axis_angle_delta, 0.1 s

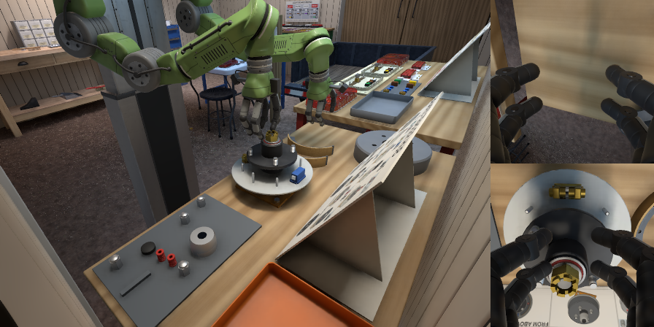R 446 -12 157, 2 0 -100, -2 100 0, 35, tips 19 -26 146, 18 25 147, -18 26 147, -18 -29 147. L 472 315 92, 1 34 -94, -2 -94 -34, 60, tips 19 38 146, 18 -38 146, -18 -38 146, -18 38 147. Base. Camera 828 -533 450, -55 65 -53, 78 63 -5

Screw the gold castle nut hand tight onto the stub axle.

right position: 0.5 -2.4 -0.1; rotation: -0.20 0.96 -0.20 0.7; gripper: 3.4; thumb: 0.0 0.1 0.0; index: 0.0 0.0 0.0; middle: 0.0 0.0 0.0; ring: 0.0 0.5 -0.1
left position: 0.1 0.1 -0.1; rotation: 0.01 0.97 -0.26 0.1; gripper: 6.0; thumb: 0.0 -0.1 0.0; index: 0.0 -0.1 0.0; middle: 0.0 0.0 0.0; ring: 0.0 0.0 0.0
base: 0.0 0.0 0.0
